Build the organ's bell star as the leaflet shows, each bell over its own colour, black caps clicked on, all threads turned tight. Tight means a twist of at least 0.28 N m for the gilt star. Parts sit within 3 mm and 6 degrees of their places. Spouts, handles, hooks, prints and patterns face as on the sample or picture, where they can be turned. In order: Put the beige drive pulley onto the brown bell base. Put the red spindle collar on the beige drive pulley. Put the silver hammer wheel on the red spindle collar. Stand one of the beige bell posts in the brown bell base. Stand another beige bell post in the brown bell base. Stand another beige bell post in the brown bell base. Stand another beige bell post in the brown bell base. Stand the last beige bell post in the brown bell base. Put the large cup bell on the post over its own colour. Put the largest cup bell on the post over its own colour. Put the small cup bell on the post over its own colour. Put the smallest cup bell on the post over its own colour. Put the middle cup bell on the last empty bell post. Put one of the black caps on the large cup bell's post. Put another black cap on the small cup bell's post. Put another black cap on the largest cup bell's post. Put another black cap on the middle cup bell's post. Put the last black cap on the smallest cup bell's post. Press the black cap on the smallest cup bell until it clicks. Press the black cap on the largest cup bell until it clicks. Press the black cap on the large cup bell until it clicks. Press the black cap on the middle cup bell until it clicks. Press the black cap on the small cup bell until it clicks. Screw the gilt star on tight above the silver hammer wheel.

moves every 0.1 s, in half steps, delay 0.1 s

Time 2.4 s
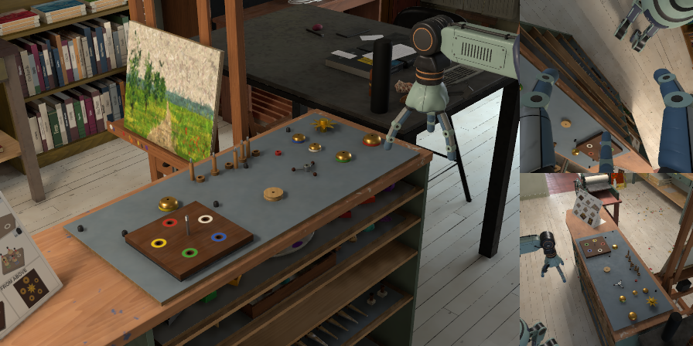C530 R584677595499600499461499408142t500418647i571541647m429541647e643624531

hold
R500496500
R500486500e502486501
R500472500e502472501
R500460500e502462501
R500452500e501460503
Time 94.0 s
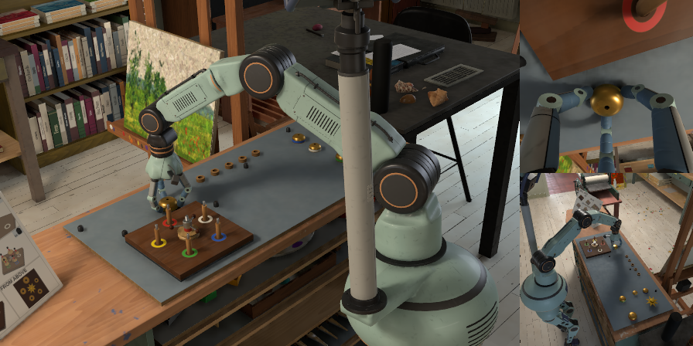C530 R427736630499600501400499506048t500470647i528516647m472517647e497633597

Rt500504498i495497498m505496498
Rt500509497i491495497m509494497
Rt500511497i488494496m512493496
Rm512493496
Rt500509497
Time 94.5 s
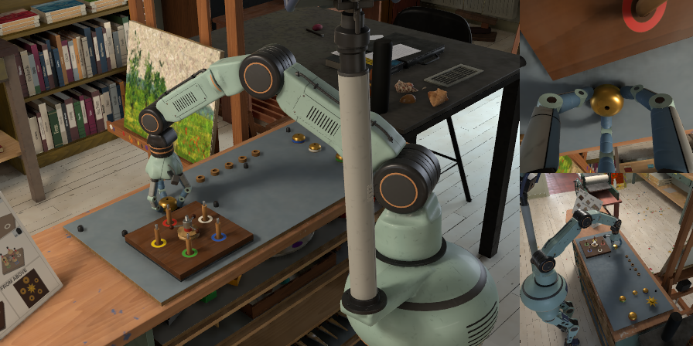C530 R427736630499600501400499506045t500471646i527516646m472516647e497633597

R500498500
R500486500
R500472496
R500456478
R502446460500502500500
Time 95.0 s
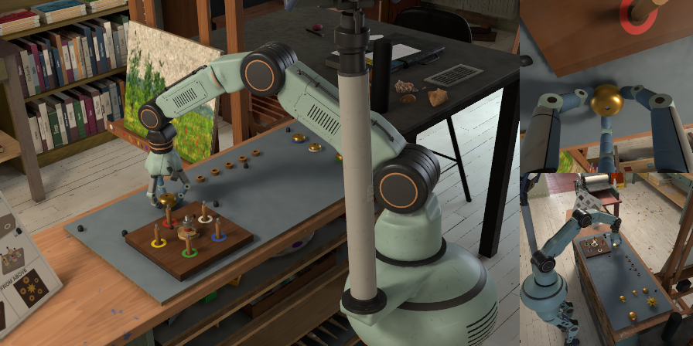C530 R427732630499600501400499506045t500471646i526516646m473516647e498631597

R501438442500504500500
R500436433498504499500
R500438433498504499500
R502448434500504500500
R502468425500504500500
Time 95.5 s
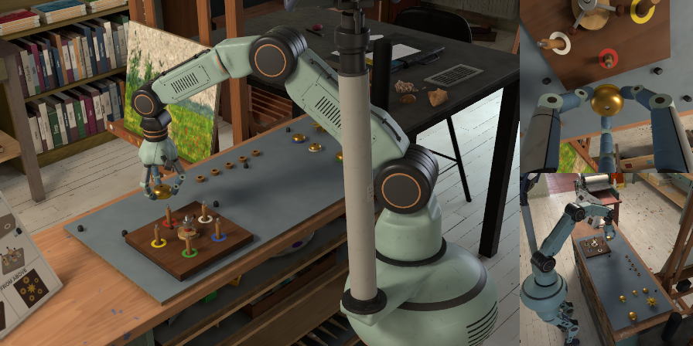C530 R428716613499600501400499510045t500471646i526516646m473516647e503620588

R500484413
R501496405498502499500
R501500405500504500500
R502506418500504500500
R502510434498504499500
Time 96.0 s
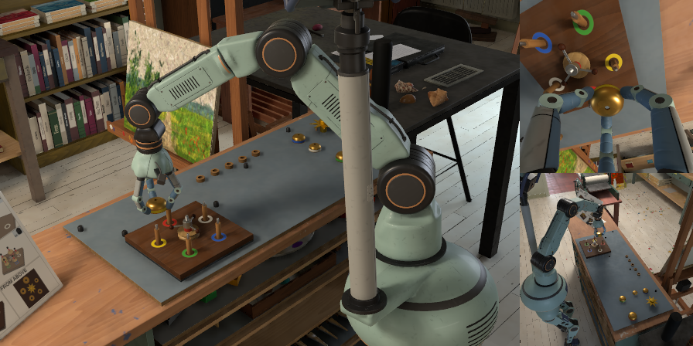C530 R428713590499600501401499513045t500471646i526516646m473516647e506613577

R501514457
R500512480
R499508491
R500504496
hold
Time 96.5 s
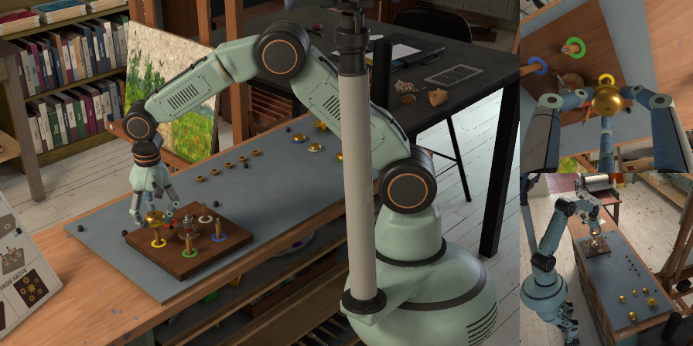C530 R428716581500600500401500514045t500471646i526516646m473516647e505613573

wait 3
R500500500
hold
hold
R501516498
R504528495
R503528497
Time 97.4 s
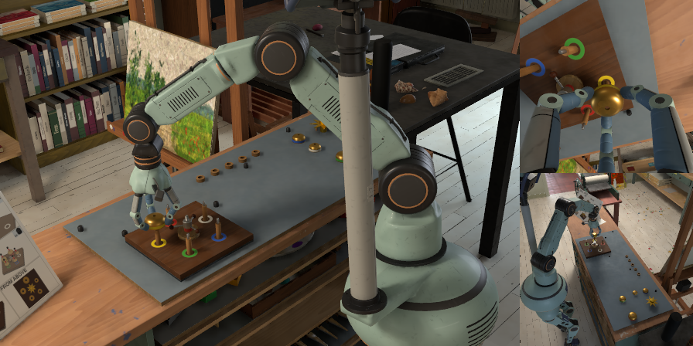C530 R428718581500600500401500514045t500471646i526516646m473516647e505613573

R501518498
R500514500
R500514500
R502520501
R502522501
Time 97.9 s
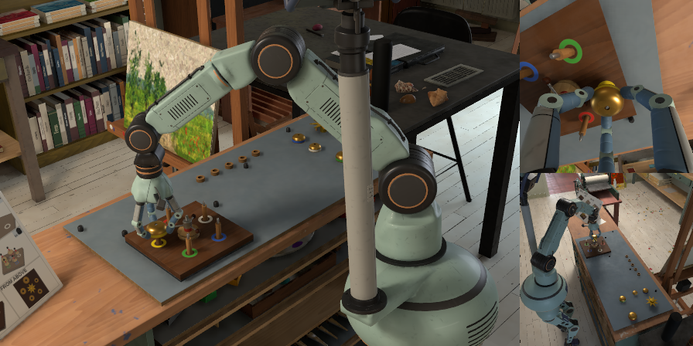C530 R429723581500600500401500514045t500471646i526516646m473516647e503615573

R500514500
R500504500
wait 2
Rt500504499i495496498m506496498
R500500500t500499500i499500500m500499500
Rt500498500i502501500m498501500
Rt500496500i503502500m496502500
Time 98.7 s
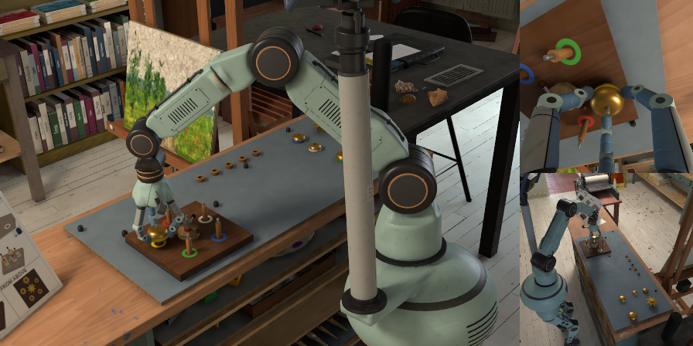C530 R429726581500600500401500514047t500470647i527516647m472516647e502616573

R500496500t500489500i509505500m491505500
R500492500t500480500i516509500m484509500
R500478500t500484500i514507500m488507500
R501464503
R515454515
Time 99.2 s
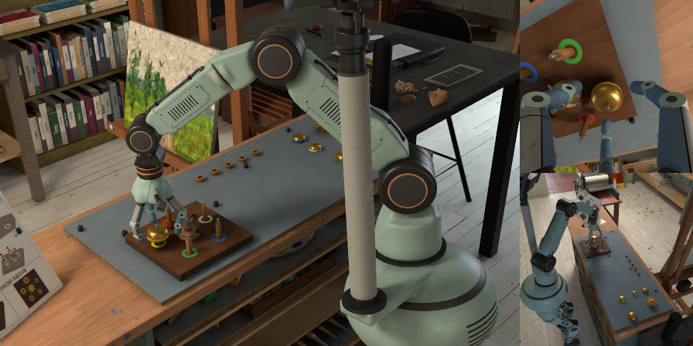C530 R429722581499600500401499514082t500451647i542524647m457525647e503615573

R534456532
R558466553
R574482571
R580494578
R582498578
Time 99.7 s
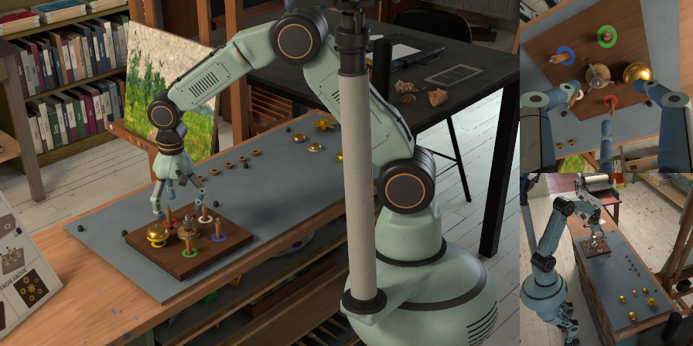C530 R442714594499600500401499514085t500450647i544525647m456525647e514607577

R581500576
R581502576
R583502576
R582502578
R582506578
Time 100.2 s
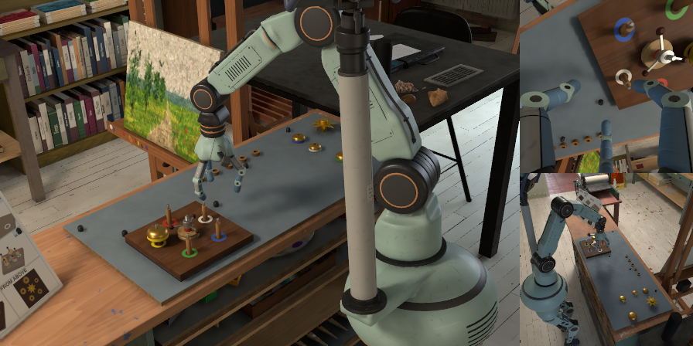C530 R464714615499600500401499514085t500450647i544525647m456525647e527600583

R583508576
R581508576
R579508575
R580508578
R582508578
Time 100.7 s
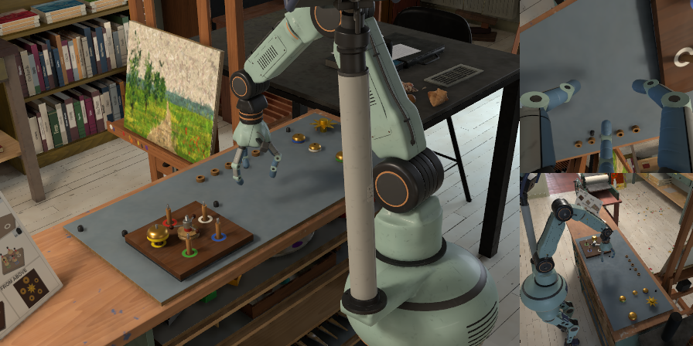C530 R487716636499600500401499514085t500450647i544525647m456525647e536598590

R583510576
R583510576
R581508576
R580508578
R580508578
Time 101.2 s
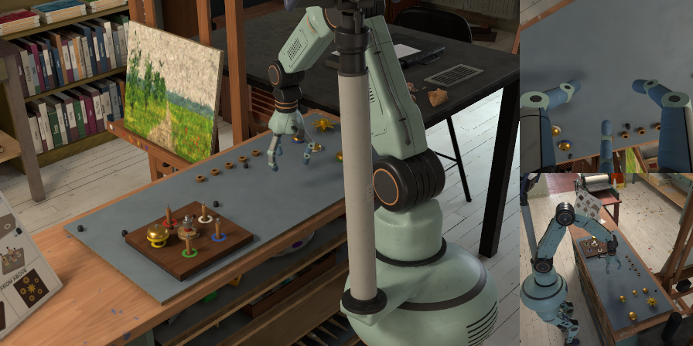C530 R509718657499600500401499514085t500450647i544525647m456525647e543599598

R582508578
R580508578
R580508578
R580508578
R582508578
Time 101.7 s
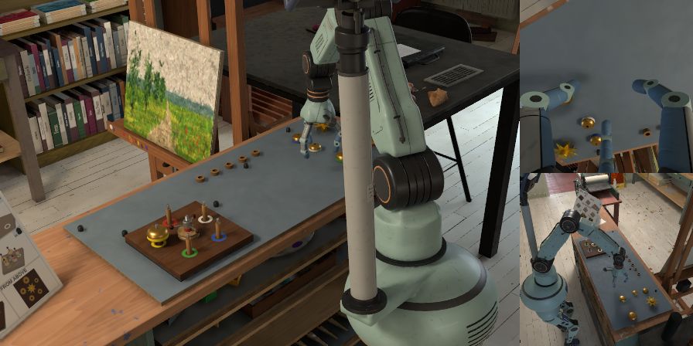C530 R531721678499600500401498514085t500450647i544525647m456525647e549604610

R580508578
R581508576
R581510576501502498500
R580510578
R580508578
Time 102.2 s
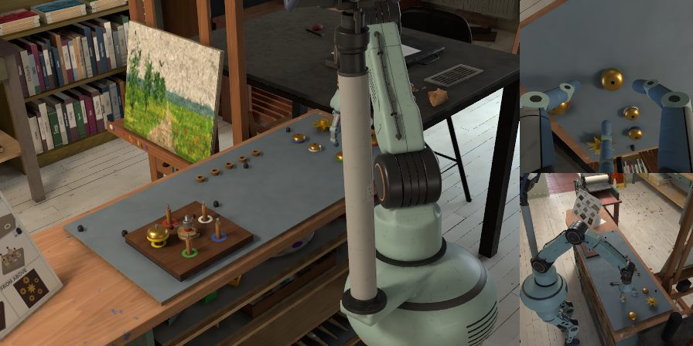C530 R553723699499600500401499515085t500450647i544525647m456525647e557613624

R579508575
R571512567
R560514558
R542516540
R524516521
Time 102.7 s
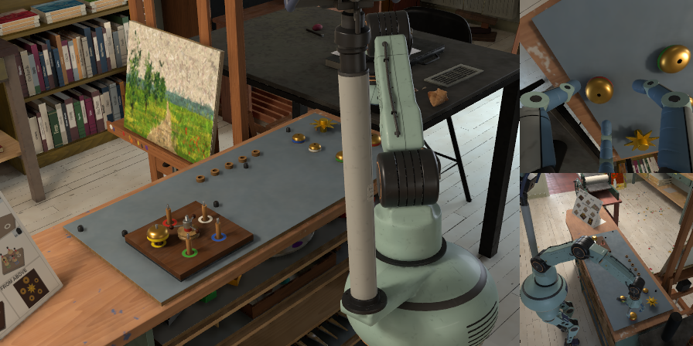C530 R572726717499600500401499515085t500450647i544525647m456525647e567627636

R509510508
hold
hold
hold
R497506501t500505500i496498500m504498500
R496514500
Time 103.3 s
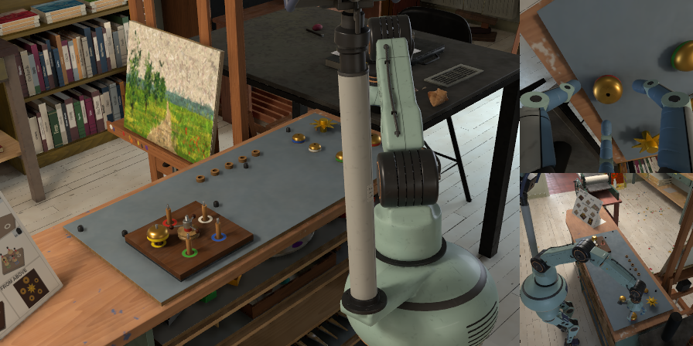C530 R574728719499600501401499515085t500450647i544525647m456525647e569630639

R496528500t500505500i496498500m504498500
R498540499t500505500i496498500m504497500
R500534500t500505500i496498500m504497500
R500522500t500505500i496497500m504497500
R500510500t500505500i496497500m505498500
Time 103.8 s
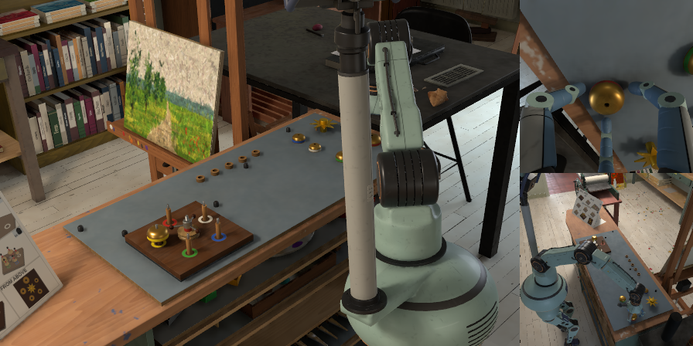C530 R573735719499600501401499515070t500458647i538522647m462521647e569633641

Rt500505500i496497500m505498500
Rt500505500i496498500m505498500
Rt500505500i495498500m505497500
Rt500505500i495498500m505497500
Rt500505500i495498500m505497500
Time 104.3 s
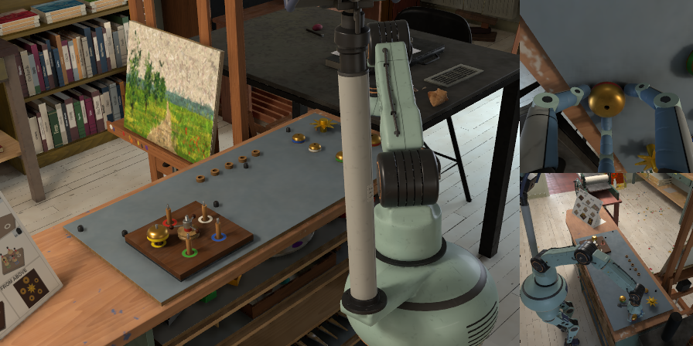C530 R573736719499600501401499515056t500466647i532519647m469518647e569634641

Rt500505500i496497500m505497500
Rt500502499i498498499m503498499
Rt500505498i493496498m507495497
Rt500508497i489494496m511493495
Rt500510497i488493496m512493496
hold
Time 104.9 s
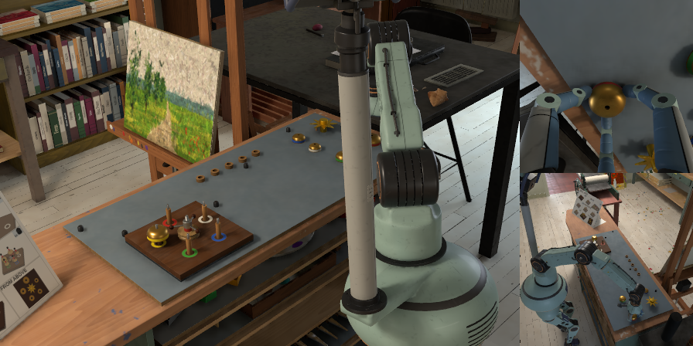C530 R573736719499600501401499515050t500468647i530517646m472516646e569634641

R500498500
R498484499
R493468495500498500500
R474462478
R452464460500498500500
R430472444500496500500
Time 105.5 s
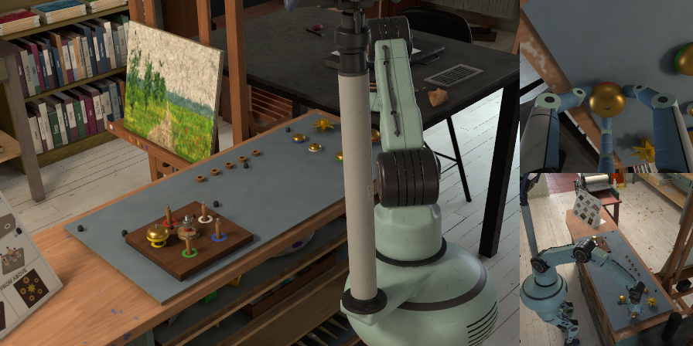C530 R571731717499600501401499514050t500468646i530517646m472516646e567630638

R421482436
R418488432498498499500
R416490432497496501500
R418490432
R419488431500498500500
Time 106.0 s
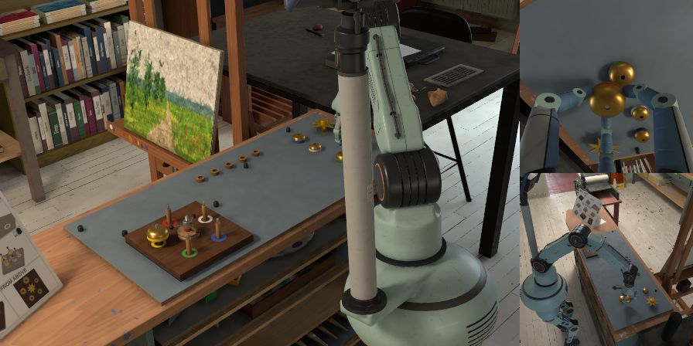C530 R550726700499600501401499511050t500468646i530517646m472516646e557616627

R418488432500498500500
R418490432499496502500
R416490432
R416488432497498501500
R418488432498498499500
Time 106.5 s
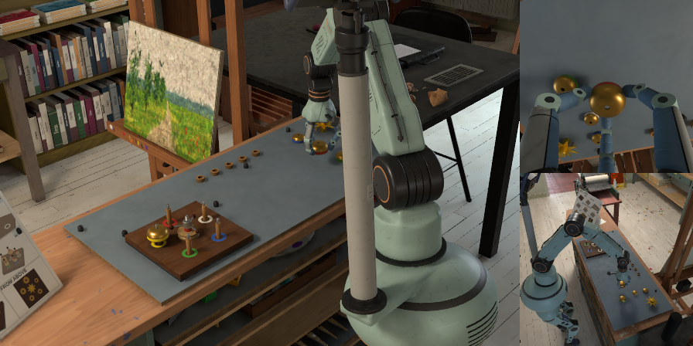C530 R528723681499600501400499509050t500468646i530517646m472516646e548607614

R418490432500496500500
R418490432
R418488432499498502500
R417488434499496502500
R418490432
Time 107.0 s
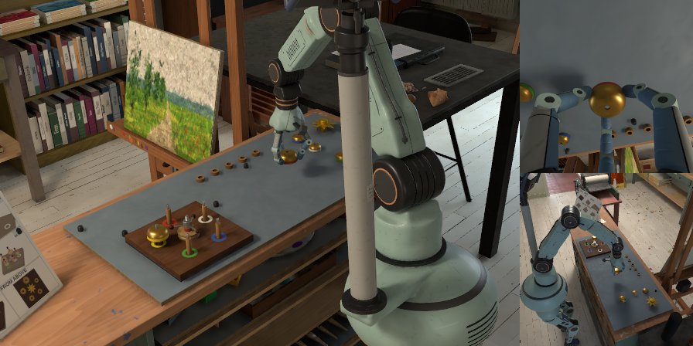C530 R505720663500600501400500506050t500468646i530517646m472516646e540603604

R418490432497498501500
R417488434497498501500
R415488434499496502500
R418490432
R418490432500498500500
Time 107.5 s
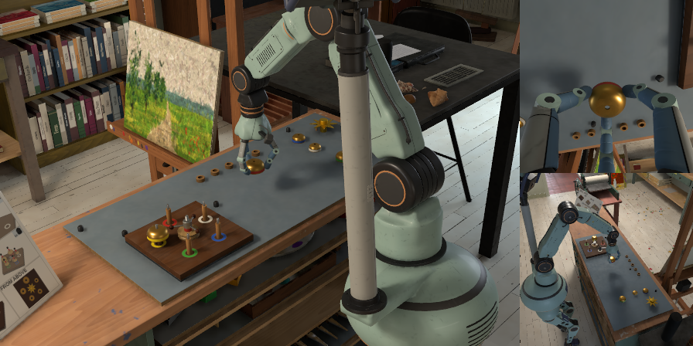C530 R483717644499600501400499504050t500468646i530517646m472516646e533602596

R416490432500498500500
R418490432499496502500
R418490432
R418488432497498501500
R415488434497498501500
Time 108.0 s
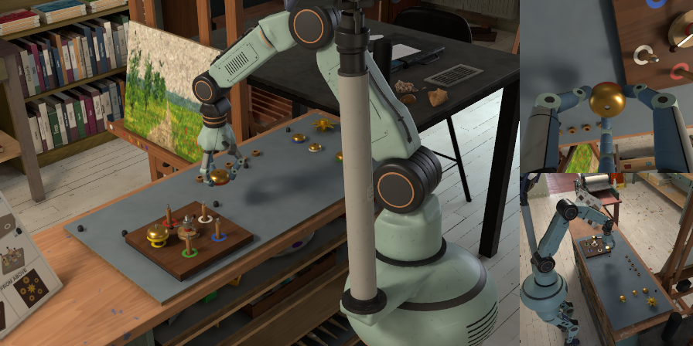C530 R460715626500600501400500501050t500468646i530517646m472516646e524604589

R417492434499496502500
R420496433
R427504441500498500500
R440512453500498500500
R461514468499498502500
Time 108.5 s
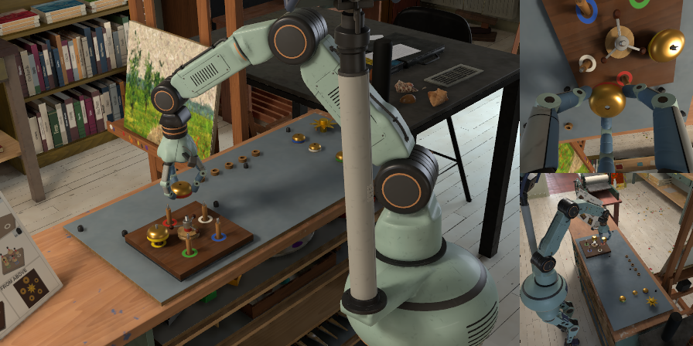C530 R439713608500600501400500499050t500468646i530517646m472516646e512610583

R481512483499498502500
R492506494499498502500
R494504498
hold
hold
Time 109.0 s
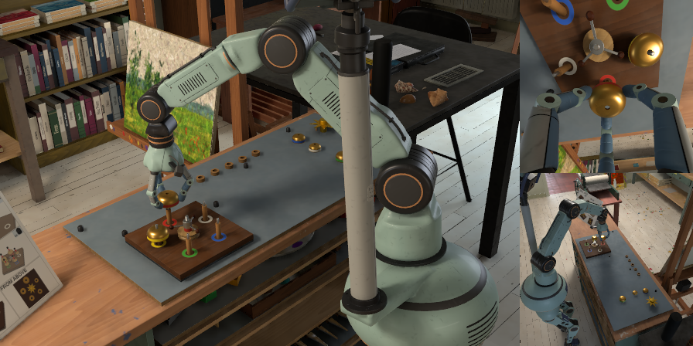C530 R433716603499600500400499497050t500468646i530517646m472516646e508613582

R502500501
hold
hold
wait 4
R500516500
R498530499
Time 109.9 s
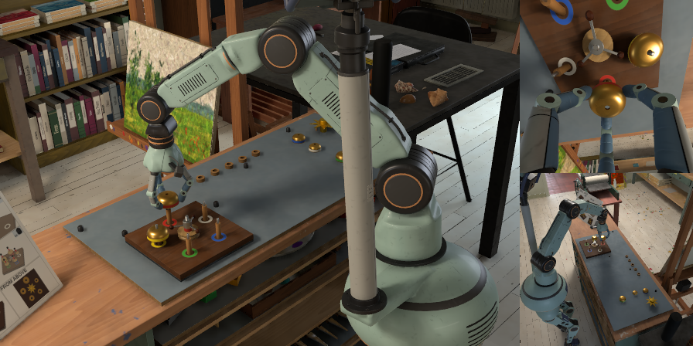C530 R433716603499600500400499497050t500468646i530517646m472516646e508613582

R498530499
R498520499
R500514500
R500514500
R500518500
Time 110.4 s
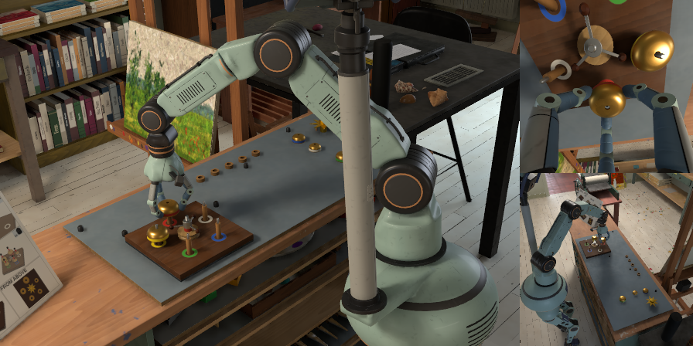C530 R432722603499600500400499497050t500468646i530517646m472516646e505616583

R500522500
R502514501i489494497m510493497
hold
R500500500
hold
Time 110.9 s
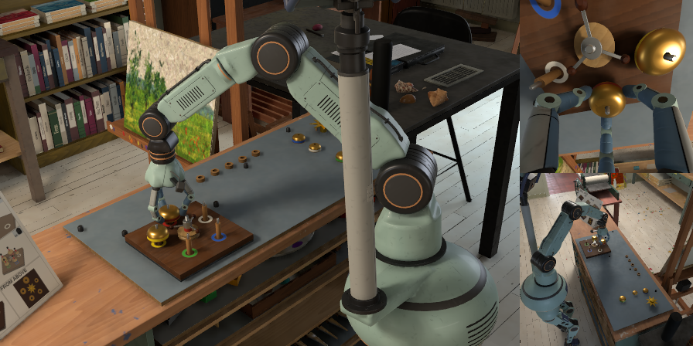C530 R433726603499600500400499497050t500468646i530517646m471516647e504617583

Rt500507498i492495498m508495498
Rt500502499i497498499m503498499
R500498500t500499500i501501500m499501500
Rt500497500i503502500m497502500
Rt500495500i504502500m496503500
R500496500t500489500i509505500m492505500
R500492500t500492500i506503500
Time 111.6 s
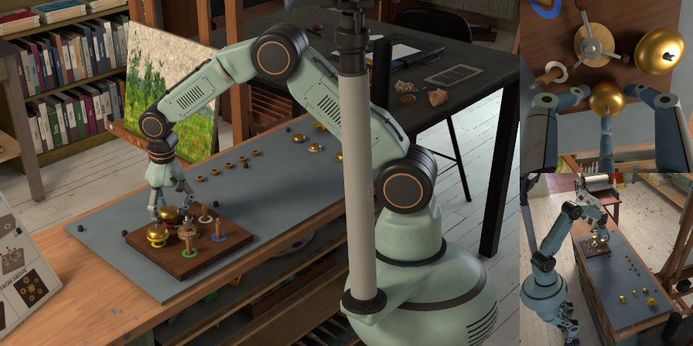C530 R432726603499600500400499497059t500463647i533519646m468519647e504617583

R500478500m496502500
R502464501
R512454514
R522454531
R539464556
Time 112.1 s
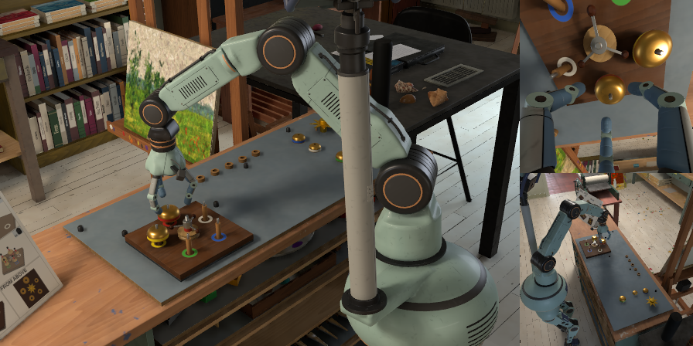C530 R434717605499600500400499497071t500457647i538522646m463521647e507614583

R556480578
R564496590
R563506592
R562512589
R564512590
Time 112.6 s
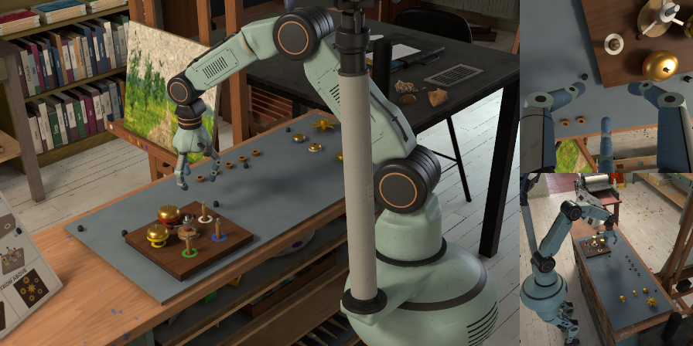C530 R449715627499600500400499497071t500457647i538522646m463521647e516609590

R564510590
R564510590
R564512590
R564512590501500498500
R562510589
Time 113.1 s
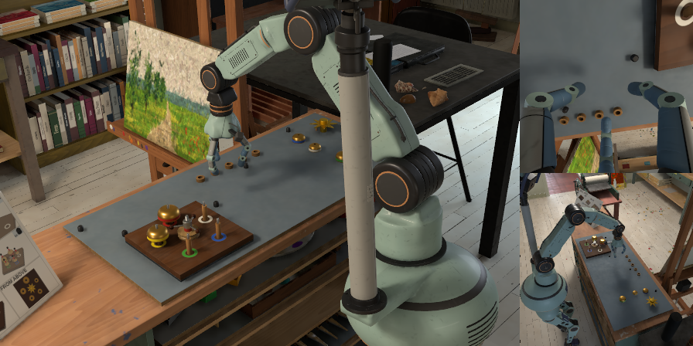C530 R466718652499600500400499497071t500457647i538522646m463521647e523610601

R562510589
R564510590
R562512589
R562510589
R564510590
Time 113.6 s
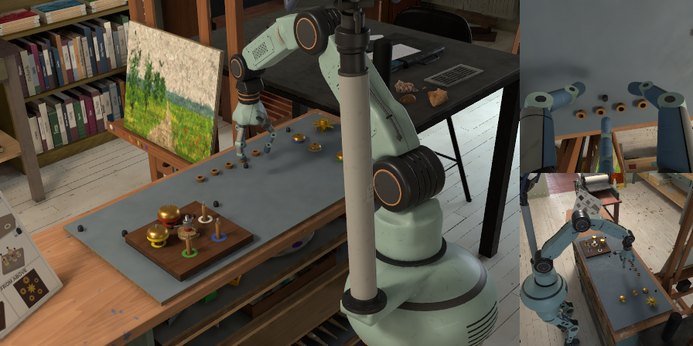C530 R483721676499600500400499497071t500457647i538522646m463521647e528615613

R564512590
R564512590
R562510589
R562510589
R564512590
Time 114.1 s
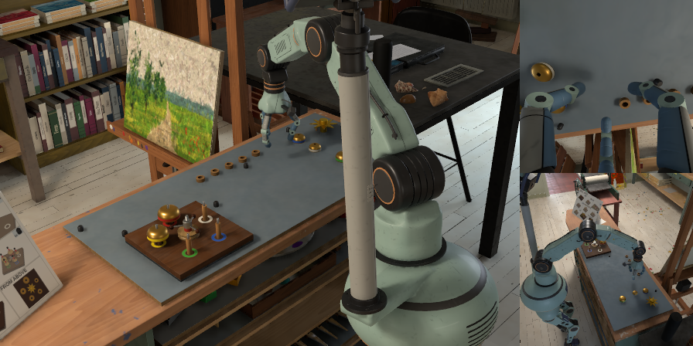C530 R501723701499600500400499497071t500457647i538522646m463521647e534625627

R564512590
R555512580
R548514566
R531516544
R518516525
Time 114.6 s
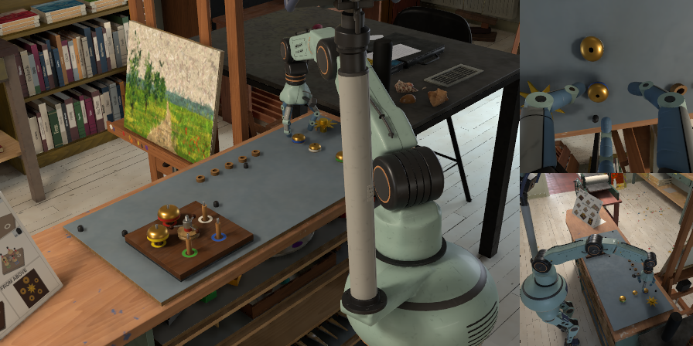C530 R516727722499600500400499497071t500457647i538522646m463521647e541641640

R506510511
hold
hold
hold
R501506503t500505500i496497500m505498500
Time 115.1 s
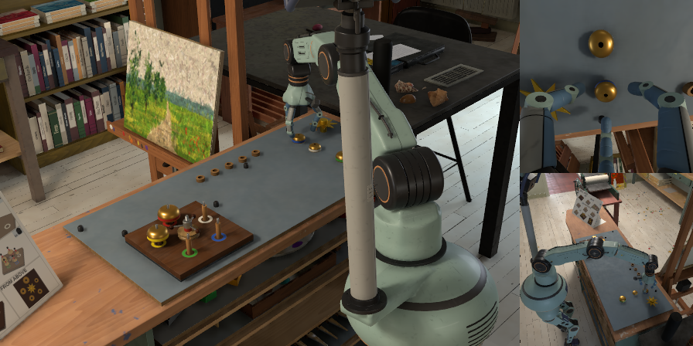C530 R517729724499600501400499497071t500457647i538522646m463521647e542646642

R500512504
R501526503t500505500m505497500
R499534502t500505500i496498500m505497500
R500530500t500505500i496498500m505497500
R500520500t500505500i496498500m505497500
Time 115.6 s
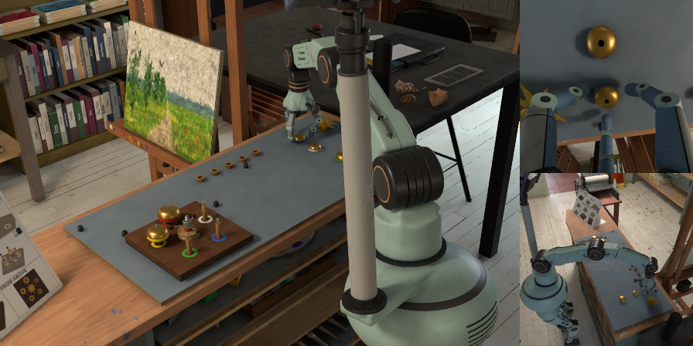C530 R517734724499600501400499497058t500464647i533519646m469518647e542649643

Rt500505500i496498500m505497500
Rt500505500i496498500m505497500
R500500500t500505500i496498500m505497500
Rt500505500i496498500m505497500
Rt500505500i496498500m505497500
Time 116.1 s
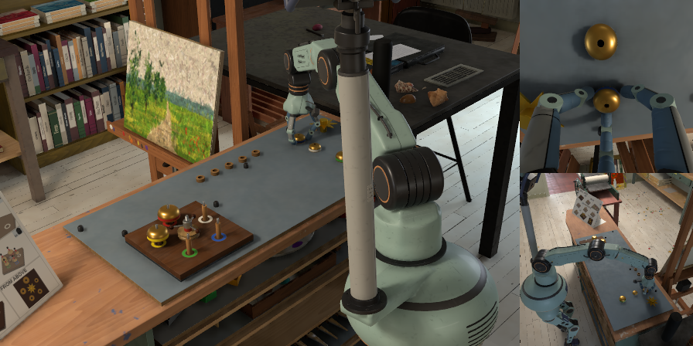C530 R517736724499600501400499497043t500472647i527516646m476514647e542650644

Rt500502500i496498500m502499500
Rt500499500i496498500m500500499
Rt500503499i497498499m505497498
Rt500507497i494496497m510494496
Rt500508497i494496497
hold
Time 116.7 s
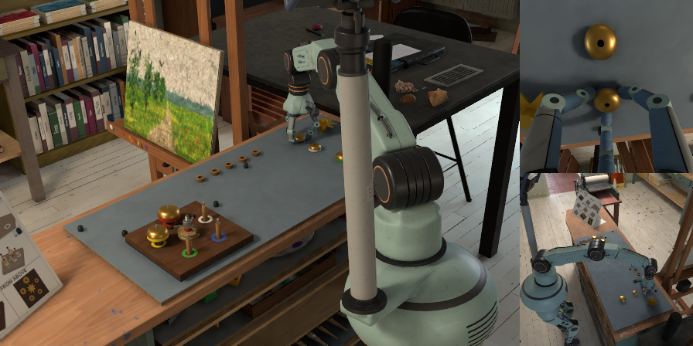C530 R517736724499600501400499497037t500474647i525514646m478513647e542650644

Ri493497498m508494497
R500498500
R499484497
R497468492
R487462469
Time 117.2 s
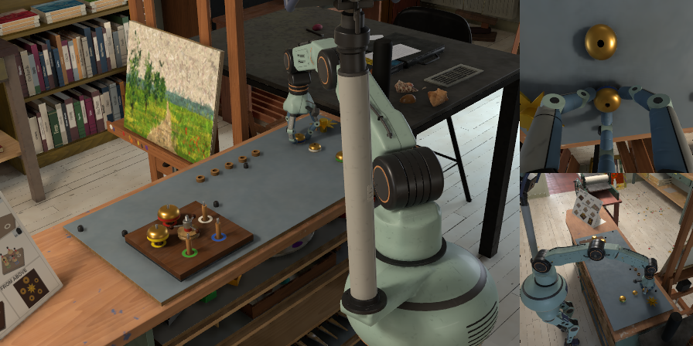C530 R517735724499600501400499497037t500474646i525514646m479513647e542649643

R476464440
R468472417t500507498i492496497m509493496
R463480404t500508497i490495496m510492495
R462486399t500509497i489494496m511492495
R461486397
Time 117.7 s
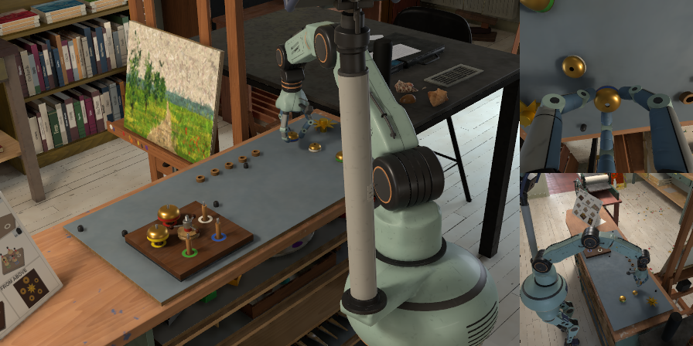C530 R510727708499600501400499497036t500474646i524514646m479513647e539629632

R461486397
R461486398
R462486401
R462486401
R461486398
